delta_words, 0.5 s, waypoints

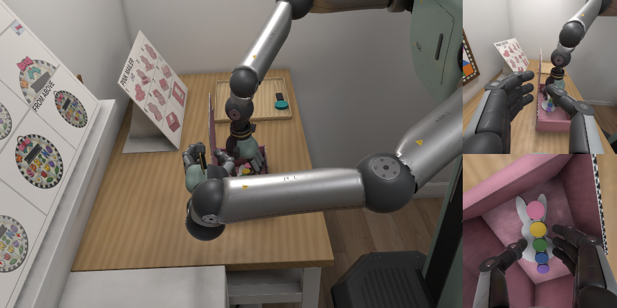R -15 855 1029, 0 100 1, 95 0 -32, 41, tips 0 -30 145, 23 28 147, 0 28 147, -23 28 147. L -89 621 824, -3 11 99, 100 0 3, 20, tips 0 20 145, 23 -18 146, 0 -18 146, -23 -17 146. Base. Camera 890, -4 60 80, 100 6 0

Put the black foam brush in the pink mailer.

R up 36 away 1 open 1t500499500i500500500m500501500r500501500 L right 0 open 1t500500500i500500500m500500500r500500500 B500500500
